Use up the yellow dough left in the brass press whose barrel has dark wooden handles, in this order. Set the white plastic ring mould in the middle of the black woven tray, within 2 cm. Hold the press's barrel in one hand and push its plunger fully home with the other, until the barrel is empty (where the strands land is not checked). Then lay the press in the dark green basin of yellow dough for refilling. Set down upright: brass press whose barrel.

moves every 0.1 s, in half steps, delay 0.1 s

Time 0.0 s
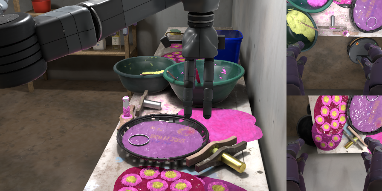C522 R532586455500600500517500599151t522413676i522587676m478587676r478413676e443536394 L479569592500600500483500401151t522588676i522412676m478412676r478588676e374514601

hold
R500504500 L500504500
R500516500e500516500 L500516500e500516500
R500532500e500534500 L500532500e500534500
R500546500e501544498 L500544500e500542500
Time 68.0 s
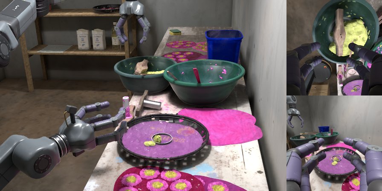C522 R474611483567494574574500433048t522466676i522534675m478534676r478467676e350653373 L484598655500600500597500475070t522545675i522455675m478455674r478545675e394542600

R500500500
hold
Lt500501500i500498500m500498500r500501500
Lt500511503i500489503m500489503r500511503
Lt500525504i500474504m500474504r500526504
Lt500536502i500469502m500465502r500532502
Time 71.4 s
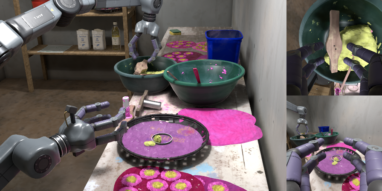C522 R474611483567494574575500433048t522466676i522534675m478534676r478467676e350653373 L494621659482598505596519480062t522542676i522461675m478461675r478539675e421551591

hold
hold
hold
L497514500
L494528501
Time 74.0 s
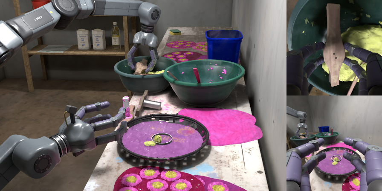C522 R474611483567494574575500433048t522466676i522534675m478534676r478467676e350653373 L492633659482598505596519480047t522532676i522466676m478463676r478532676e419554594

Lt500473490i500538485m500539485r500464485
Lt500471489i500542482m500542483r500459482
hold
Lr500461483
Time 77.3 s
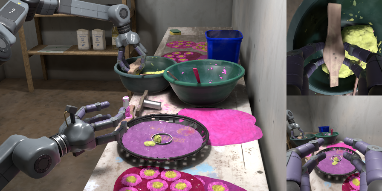C522 R474611483567494574575500433048t522466676i522534675m478534676r478467676e350653373 L484633659524597501595477480042t523529675i522468675m478467675r478529675e381546603

hold
L500502500
hold
Li501541483m501541483r501462484
L500504500
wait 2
Lt500486496i500522494m500522494r500480494
L500502500t499500500i500501500m500501500r500499500
Lt500501500i500499500m500499500r500501500
Lt500502500i500498500m500498500r500502500
Lt500503500i500497500m500497500r500503500
Lt500503500i500497500m500497500
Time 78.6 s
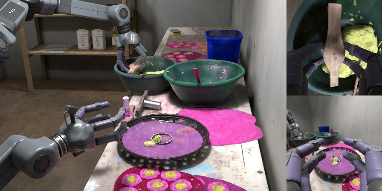C522 R474611483567494574575500433048t522466676i522534675m478534676r478467676e350653373 L484633659523597501595477480047t523532675i522465676m478465676r478532675e381546603

Lr500502500
Li500499500m500499500
Li500501500m500501500
Lt500501500i500501500m500501500r500502500
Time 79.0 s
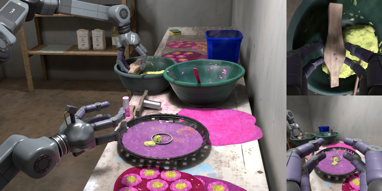C522 R474611483567494574575500433048t522466676i522534675m478534676r478467676e350653373 L484633659524597501595477480052t523535675i522463676m478463676r478534675e381546603

Lt500505500i500497500m500497500r500506500
Lt500507500i500494500m500495500r500508500
hold
hold
Lm500498500
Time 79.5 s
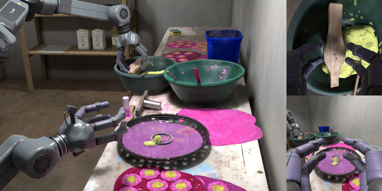C522 R474611483567494574575500433048t522466676i522534675m478534676r478467676e350653373 L484633659524597501595477480063t523541675i522459676m478459676r478541675e381546603

hold
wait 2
L501480498t500504500i500497500m500497500r500503500
L501460498
L498448499
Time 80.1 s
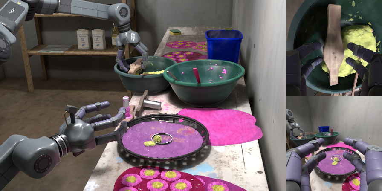C522 R474611484567494574575500433048t522466676i522534675m478534676r478467676e350653373 L485630659524597501595477480067t523544675i522457676m478457676r478543675e381546603

L498446499r500502501
L497442498
L495440494
L490426490
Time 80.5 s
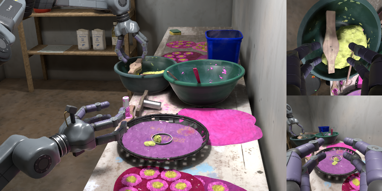C522 R474611483567494574574500433048t522466676i522534675m478534676r478467676e350653373 L484618659524597501595477480071t523545675i522455676m478455676r478546676e380542602

L487412484
L484408481
L485416482
L489434488
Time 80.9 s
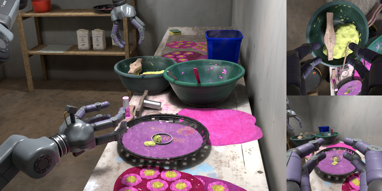C522 R474611483567494574574500433048t522466676i522534675m478534676r478467676e350653373 L481601656524597502595477480071t523545675i522455676m478455676r478546676e375534599

L492456490
L496478495
hold
hold
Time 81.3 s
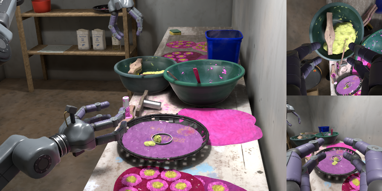C522 R474611483567494574574500433048t522466676i522534675m478534676r478467676e350653373 L480591654524597501595477480071t523545675i522455676m478455676r478546676e374531597

hold
hold
hold
hold
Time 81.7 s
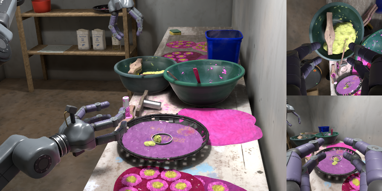C522 R474611483567494574575500433048t522466676i522534675m478534676r478467676e350653373 L480591654524597501595477480071t523545675i522455676m478455676r478546676e374531597

hold
hold
hold
hold
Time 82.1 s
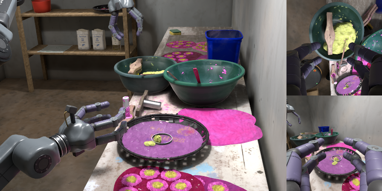C522 R474611483567494574575500433048t522466676i522534675m478534676r478467676e350653373 L480591654524597501595477480071t523545675i522455676m478455676r478546676e374531597

done
